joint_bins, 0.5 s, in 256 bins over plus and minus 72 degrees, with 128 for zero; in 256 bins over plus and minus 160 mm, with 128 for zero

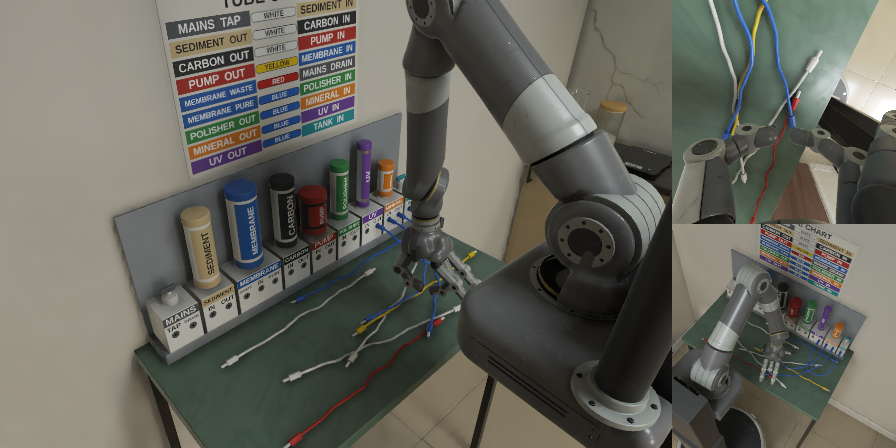R joints -5 44 -18 129 -141 -21 -56, 404 -88 959, -12 -3 -99, -94 -32 12, 13, tips 0 -19 158, 30 124 158, 0 17 160, -30 124 157. Torso joints 970. Base. Camera -139 623 1715, 65 -53 -55, -63 -78 0

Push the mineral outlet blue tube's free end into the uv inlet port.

118 129 125 135 132 135 107 22 128 128 128 128 128 128 128 128 128 128 128 128 129 128 128 128
